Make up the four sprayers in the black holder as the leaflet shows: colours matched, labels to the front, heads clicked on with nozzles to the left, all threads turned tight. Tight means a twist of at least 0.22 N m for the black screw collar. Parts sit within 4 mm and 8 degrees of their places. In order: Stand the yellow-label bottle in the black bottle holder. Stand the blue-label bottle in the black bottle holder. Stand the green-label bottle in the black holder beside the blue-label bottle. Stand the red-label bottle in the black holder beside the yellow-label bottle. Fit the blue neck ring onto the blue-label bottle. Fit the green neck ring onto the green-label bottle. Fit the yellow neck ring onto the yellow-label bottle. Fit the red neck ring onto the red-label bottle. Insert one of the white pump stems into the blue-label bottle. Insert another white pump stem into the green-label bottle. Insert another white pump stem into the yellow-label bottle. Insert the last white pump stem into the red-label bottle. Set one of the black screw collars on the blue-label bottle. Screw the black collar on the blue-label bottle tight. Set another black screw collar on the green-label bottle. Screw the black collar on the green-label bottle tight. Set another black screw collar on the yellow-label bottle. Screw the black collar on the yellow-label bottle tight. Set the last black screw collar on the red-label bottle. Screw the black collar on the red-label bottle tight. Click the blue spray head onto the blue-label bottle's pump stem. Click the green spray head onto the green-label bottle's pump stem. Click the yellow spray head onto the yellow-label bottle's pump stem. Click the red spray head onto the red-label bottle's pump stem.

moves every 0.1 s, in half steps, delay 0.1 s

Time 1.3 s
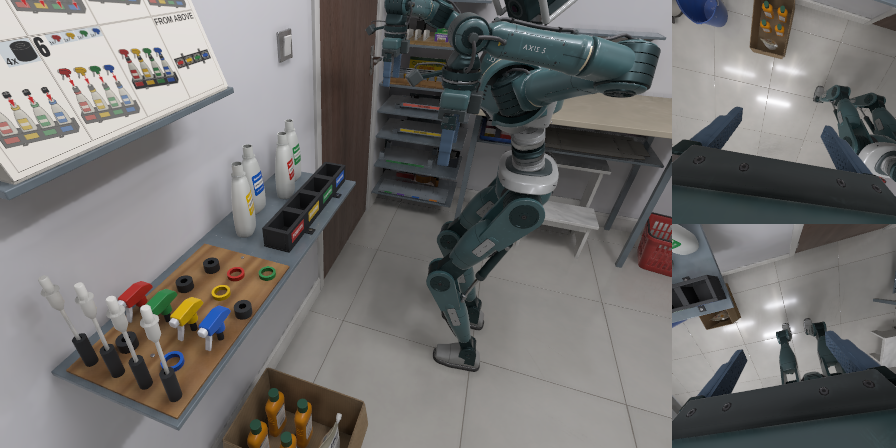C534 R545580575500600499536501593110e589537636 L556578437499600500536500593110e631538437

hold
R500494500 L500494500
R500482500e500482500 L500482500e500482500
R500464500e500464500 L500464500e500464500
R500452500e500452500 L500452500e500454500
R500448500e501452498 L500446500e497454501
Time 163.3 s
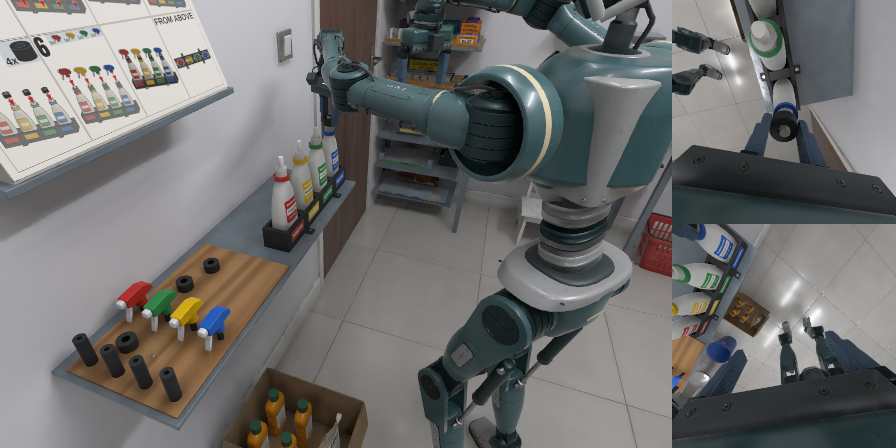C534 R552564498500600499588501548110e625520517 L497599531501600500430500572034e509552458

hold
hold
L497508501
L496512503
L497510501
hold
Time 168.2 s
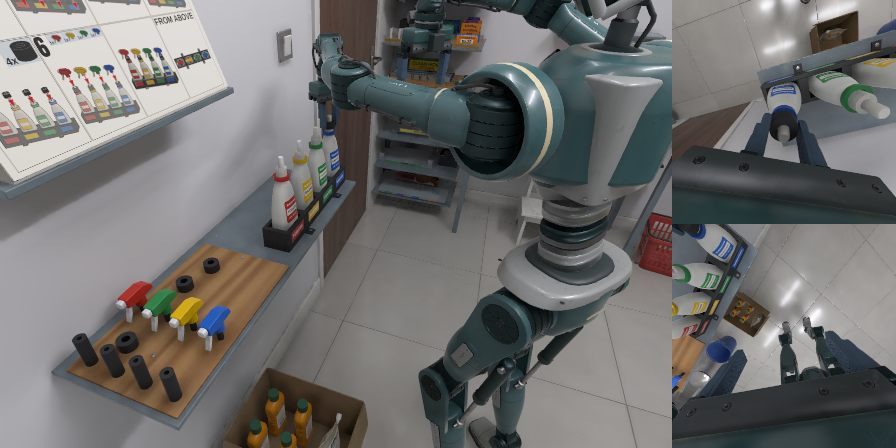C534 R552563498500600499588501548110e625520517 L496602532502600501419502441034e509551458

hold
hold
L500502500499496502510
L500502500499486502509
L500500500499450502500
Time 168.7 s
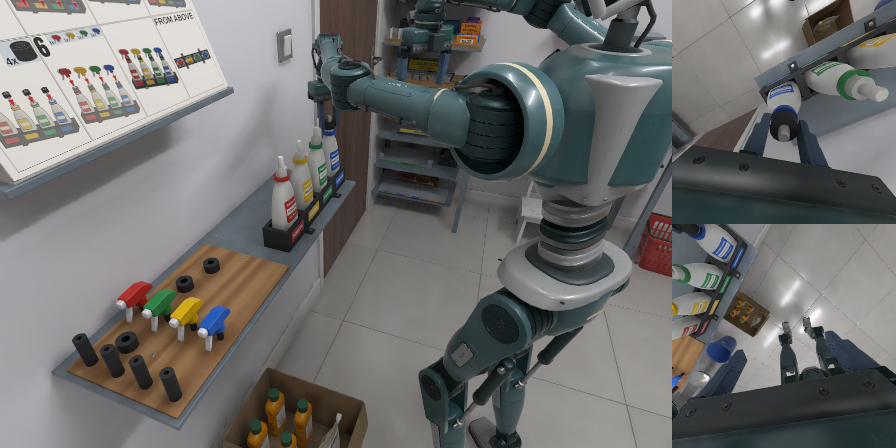C534 R552563498500600499588501548110e625520517 L496602532501600501414502449044e508552458

L502498501498414499500
Re500502500 L500498500500394500500e505494504
L500500500500388500500
L500500500500388500500
L500500500500390500500
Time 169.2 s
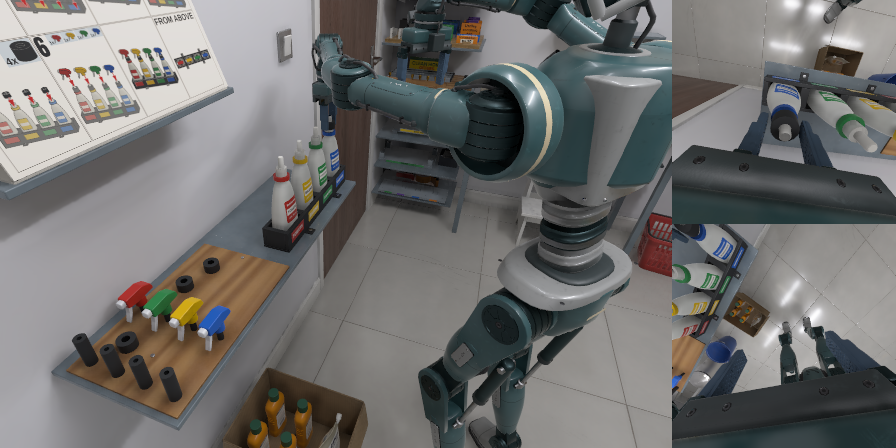C534 R552563498500600499588501548110e625520517 L496602532502600500469501405043e509551458

L502500501500390500500
L502500501500390500500e498498499
L500500500500388500500
L500500500500388500500
L500500500500388500500
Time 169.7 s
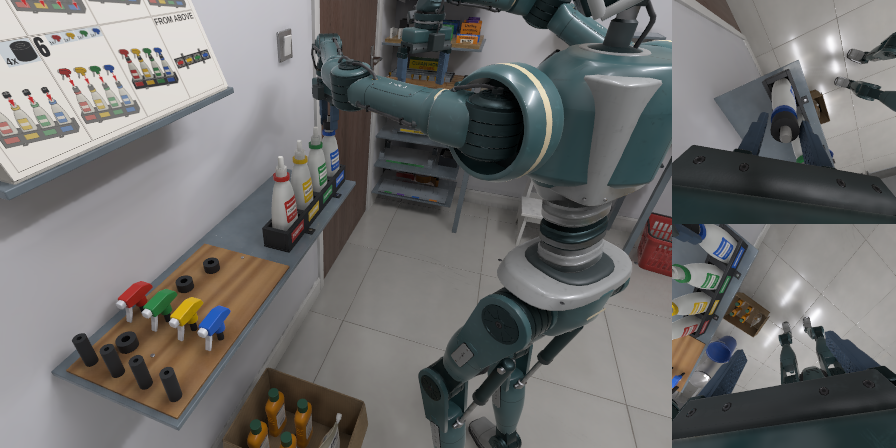C534 R552563498500600499588501548110e625520517 L496602532502600501563499422043e509552458

L500500500500390500500
L500500500500390500500e496496498
L500500500500388500500
L500498500500388500500
L500500500501388498500
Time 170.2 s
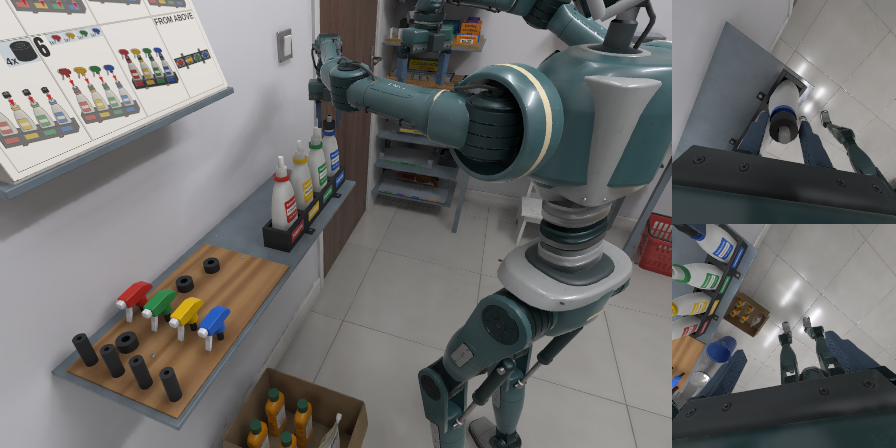C534 R552563498500600499588501548110e625520517 L496602532502600501599498512043e508552457

L500502500501388498500
L500502500500390500500e498500499
L500500500500390500500
L499498502500390500500
L500500500500388500500
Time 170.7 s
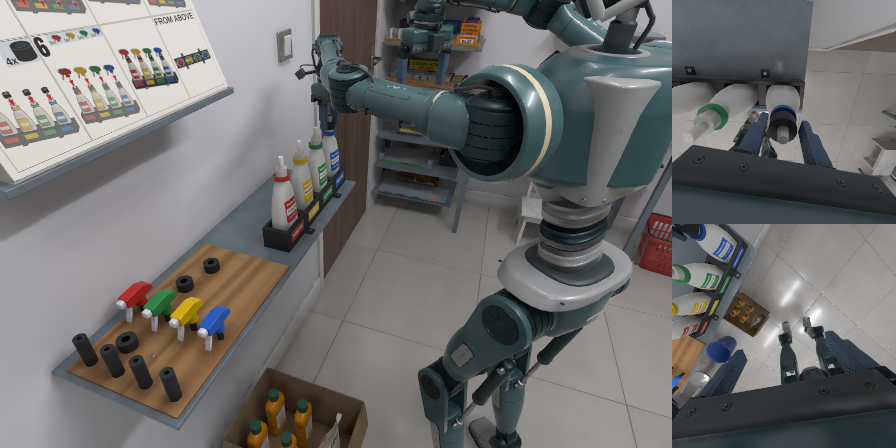C534 R552563498500600499588501548110e625520517 L496602532502600502544497590043e508553457

L500500500500388500500
L500500500500390500500e500496500
L500500500500390500500
L500500500500388500500
L500500500500392500500
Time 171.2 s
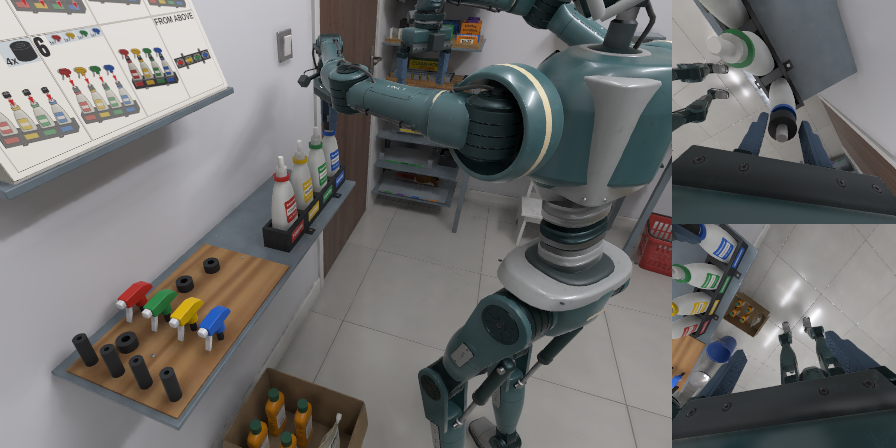C534 R552563498500600499588501548110e625520517 L496602532501600501439500579043e509554458

L500500500500412500500
L500500500500434500482
L500500500500462500500
L500500500500482500500
hold
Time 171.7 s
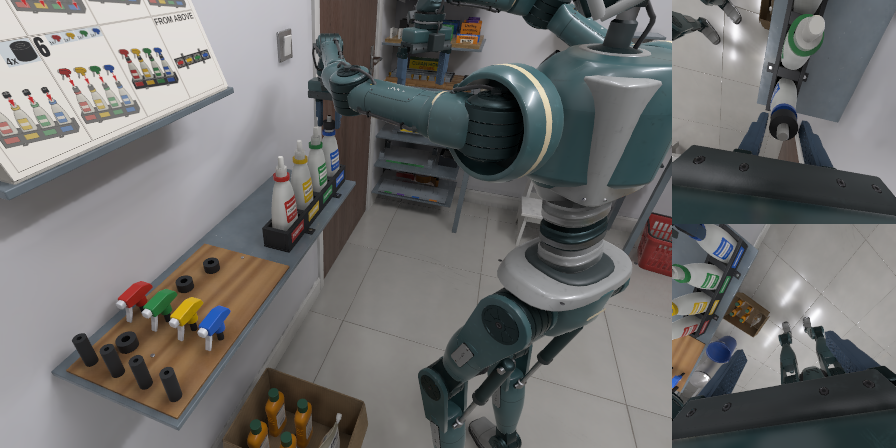C534 R552563498500600499588501548110e625520517 L496602532501600501405501531043e509554458

L500500500500498500500
hold
hold
L500500500
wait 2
L500500500500544500500e497494496
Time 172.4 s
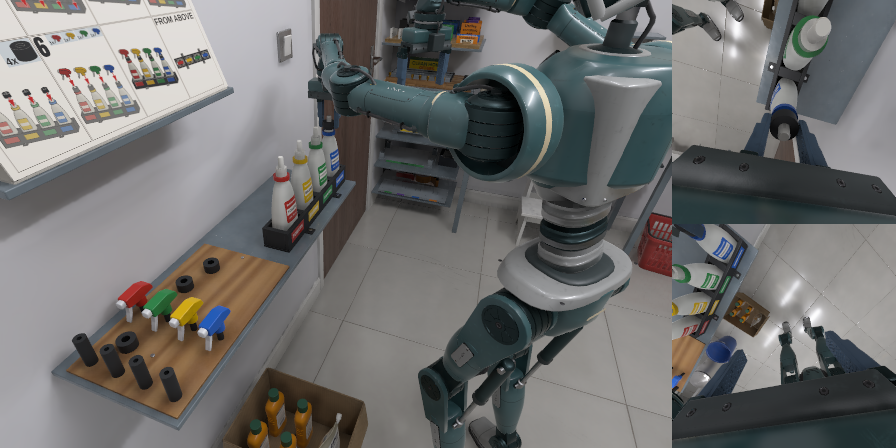C534 R552563498500600499588501548110e625520517 L496602532501600501404501528035e509554458

L500500500500588500500
L498500499500608500500
L498500499500608500500
L498502499500608500500
Re500498500 L498502499499608502500e500492500
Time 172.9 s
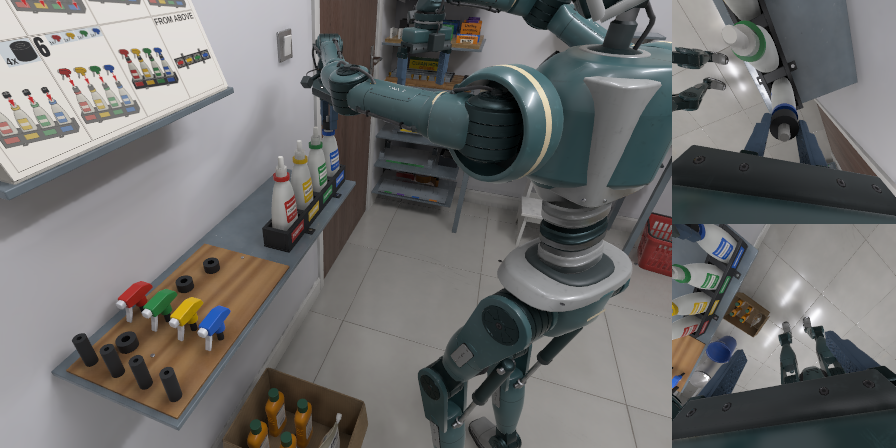C534 R552563498500600499588501548110e625520517 L496602532502600501452500588035e509554458

L497502501499608502500
L497502501499608502500
L500502500500608500500
L500502500500610500500
L500502500497610501500
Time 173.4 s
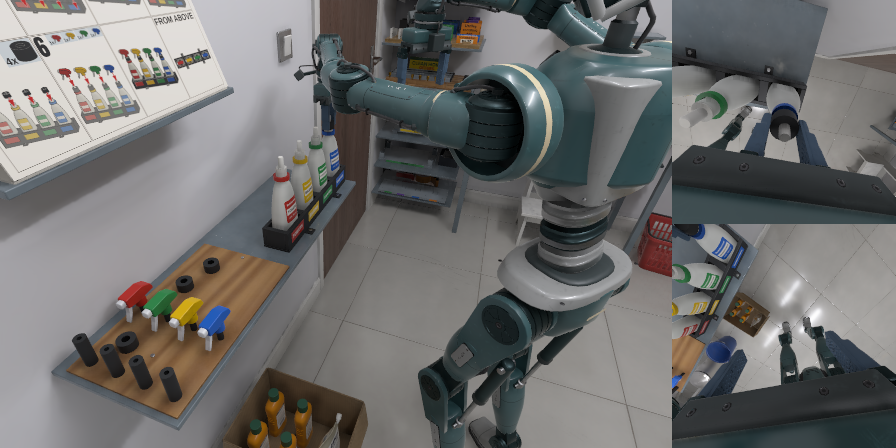C534 R552563498500600499588501548110e625520517 L496602532502600501546498589035e508553457

L499502502497610501500
L500502500499608502500e499494502
L498502499499608502500
L498502499499608502500
L497502501499608502500
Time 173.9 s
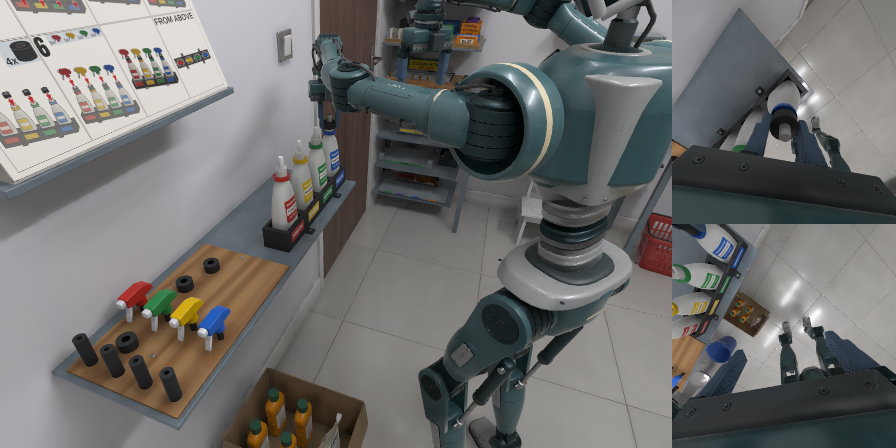C534 R552563498500600499588501548110e625520517 L497602532502600501599498511035e509552458

L497502501499610502500
L497502501499610502500
L498502499499608502500e496492498
L500502500501608503500
L499502502501608503500
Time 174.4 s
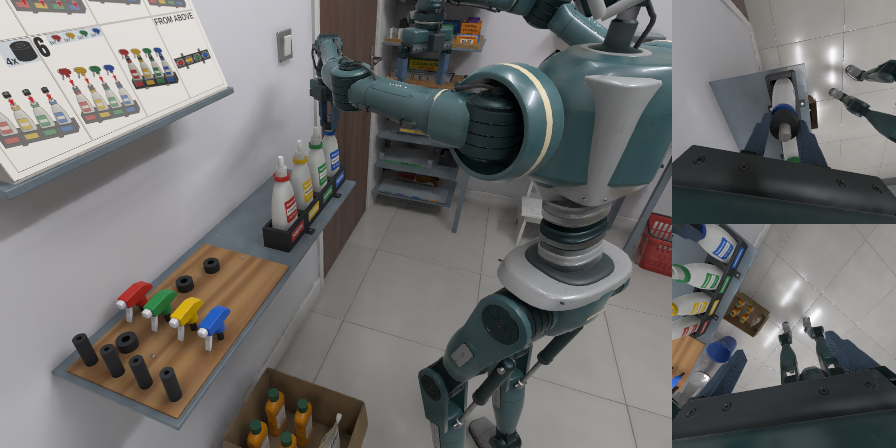C534 R552563498500600499588501548110e625520517 L496602532502600500565499424035e509552458

L499502502500608500500
L499502502500608500500
L499502502500608500500
L499502502500610500500
L499502502500610500500e496494498
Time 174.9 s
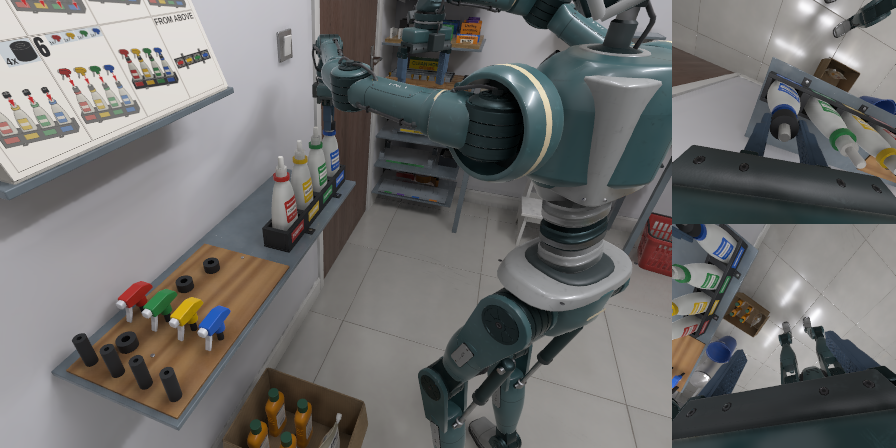C534 R552563498500600499588501548110e625520517 L496603532501600500463500407035e509552458

L500502500500608500500
L500502500500600500500
L498500499500566500500
hold
hold
